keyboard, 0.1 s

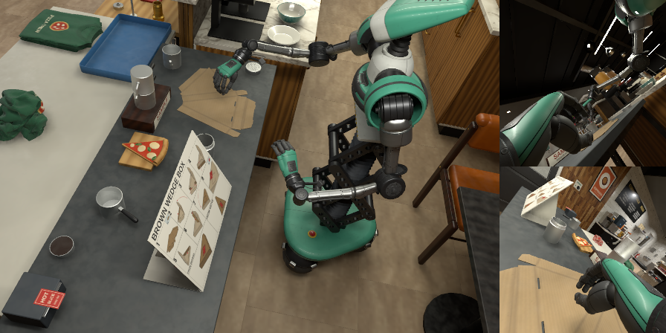R 6 1128 1340, -16 95 -25, -69 -29 -66, 6, tips 15 36 124, 21 57 126, 4 58 125, -12 58 122, -28 60 110. L 242 1159 1053, -36 39 85, 9 92 -38, 31, tips 15 -24 124, 21 -70 125, 4 -70 125, -12 -70 122, -27 -72 109. Base. Camera 2096, 8 77 63, 99 -10 0

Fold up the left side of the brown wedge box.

R> a9 f12 s3 i1 q1 x1 L> f12 w2 i2 j3 x1
